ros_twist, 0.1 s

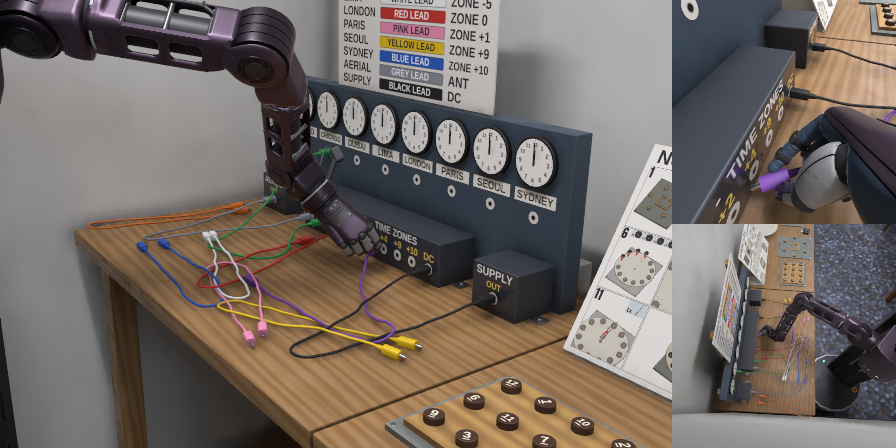R 293 -611 34, 52 -36 -78, -74 -65 -18, 0, tips 3 32 103, 18 45 105, 6 38 53, -8 36 47, -18 35 43. Base. Camera -995 -723 492, 94 13 -31, 13 -99 0

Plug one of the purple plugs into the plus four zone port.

twist: {linear: {x: 0.017, y: -0.005, z: -0.003}, angular: {x: 0.00, y: 0.00, z: 0.00}}
gripper: {position: 0.000}
thumb: {thumb_x: 0.024, thumb_y: -0.022, thumb_z: 0.020}
index: {index_x: -0.003, index_y: 0.029, index_z: 0.023}
middle: {middle_x: 0.000, middle_y: 0.000, middle_z: 0.000}
ring: {ring_x: 0.000, ring_y: 0.000, ring_z: 0.000}
little: {little_x: 0.000, little_y: 0.000, little_z: 0.000}
cmd_vel: {linear: {x: 0.000, y: 0.000}, angular: {z: 0.00}}
